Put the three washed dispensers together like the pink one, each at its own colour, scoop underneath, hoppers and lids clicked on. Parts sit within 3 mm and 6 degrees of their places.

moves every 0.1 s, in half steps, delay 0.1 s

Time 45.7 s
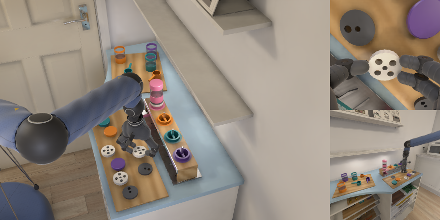C542 R474778498502600507407499538047t500463661i515532660m485532660e425656401

R543412531498510502500t500510496i500491497m500491497e515452539
R553418536498510502500e518448547
R559426539500510500500e520456552
R568436541500512500500t500511496i500490496m500490496
R574458540498510498500
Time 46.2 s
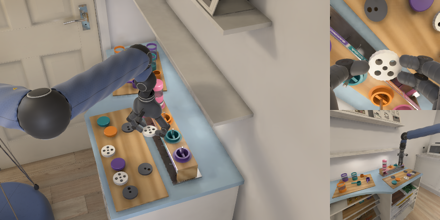C542 R486756506502600507411498546046t500463661i515532660m485532660e428644410

R577484538498508498500
R567504531500506498500
R548512520500504498500e522506544
R525510510
hold
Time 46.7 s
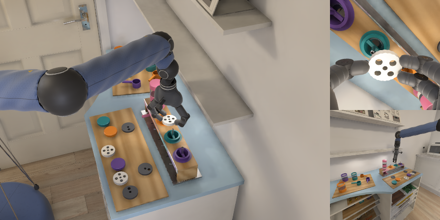C542 R504753514502600506414498552046t500463661i515532660m485532660e435642426

R498498500
hold
hold
hold
R499496492506502500500
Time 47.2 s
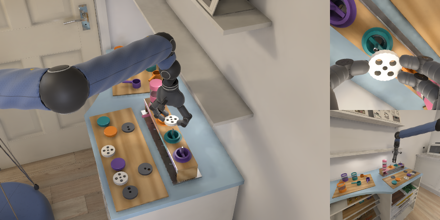C542 R506754515503600506414499552046t500463661i515532660m485532660e436642427

R500496482510502501500
R501500470514500501500
R503502470516498501500
R502506476
R501508488504500500500
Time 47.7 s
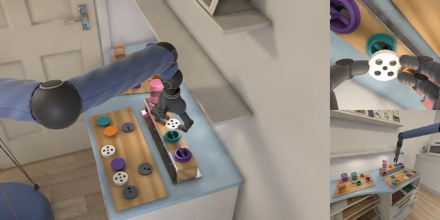C542 R507755509502599517415493552046t500463661i515532660m485532660e432646418

R498510498
R498510500
R496508500
R496508498
R498512500
